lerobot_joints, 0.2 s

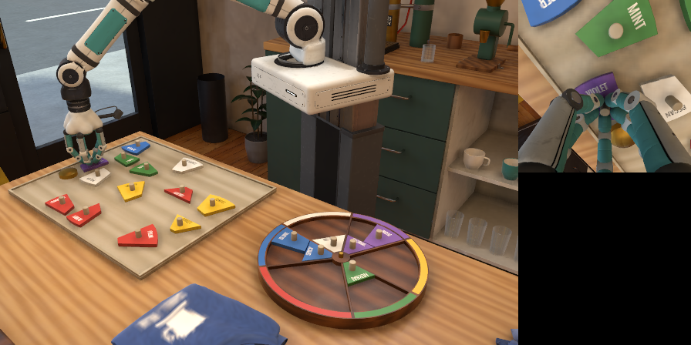R joints 14 54 80 0 46 -45, 669 -150 34, 0 0 -100, 86 52 0, 16, tips 0 -15 147, 14 -5 147, 9 13 147, -9 13 147, -15 -4 147. Torso joints 758. Base. Camera 803 1179 637, -40 -79 -47, -88 47 -3
{"j1.pos": 14.0, "j2.pos": 54.0, "j3.pos": 80.1, "j4.pos": 0.2, "j5.pos": 45.8, "j6.pos": -45.2, "grip.pos": 10, "thumb_x.pos": 0.0, "thumb_y.pos": -15.5, "thumb_z.pos": 146.5, "index_x.pos": 14.2, "index_y.pos": -5.0, "index_z.pos": 147.2, "middle_x.pos": 9.4, "middle_y.pos": 12.9, "middle_z.pos": 146.8, "ring_x.pos": -9.3, "ring_y.pos": 13.1, "ring_z.pos": 146.6, "little_x.pos": -15.0, "little_y.pos": -4.5, "little_z.pos": 147.0, "t1.pos": 758.0, "forward.pos": 0.0, "left.pos": 0.0, "turn_left.pos": 0.0}

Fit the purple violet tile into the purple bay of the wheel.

{"j1.pos": 14.0, "j2.pos": 54.0, "j3.pos": 80.1, "j4.pos": 0.2, "j5.pos": 45.8, "j6.pos": -45.2, "grip.pos": 0, "thumb_x.pos": 0.0, "thumb_y.pos": -10.5, "thumb_z.pos": 146.5, "index_x.pos": 8.2, "index_y.pos": -3.0, "index_z.pos": 146.2, "middle_x.pos": 6.4, "middle_y.pos": 8.9, "middle_z.pos": 146.8, "ring_x.pos": -6.3, "ring_y.pos": 9.1, "ring_z.pos": 146.7, "little_x.pos": -9.0, "little_y.pos": -3.5, "little_z.pos": 147.0, "t1.pos": 758.0, "forward.pos": 0.0, "left.pos": 0.0, "turn_left.pos": 0.0}
